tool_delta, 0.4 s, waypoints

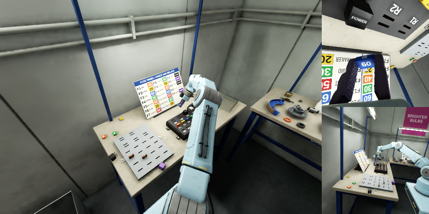R 139 596 772, -43 89 -13, -11 -20 -97, 28. Base. Head -38 38. Camera 712, 0 62 78, 100 0 0

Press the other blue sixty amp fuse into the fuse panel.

R516521473484461578472 B500500500
